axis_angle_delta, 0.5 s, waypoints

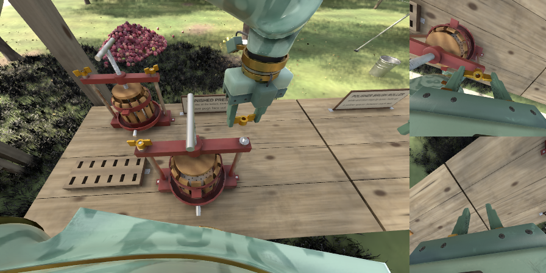R 419 -476 1124, 0 0 -100, 8 100 0, 36. L 374 -47 1146, 0 0 -100, 36 -93 0, 57. Base. Head 9 54. Camera 127 11 1396, 58 9 -81, 15 -99 0

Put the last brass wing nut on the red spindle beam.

right position: 0.0 0.0 0.0
left position: -1.0 -0.9 -1.6; rotation: -0.22 0.45 0.86 0.6; gripper: 4.7
base: 0.0 0.0 0.0
head: -0.1 0.0
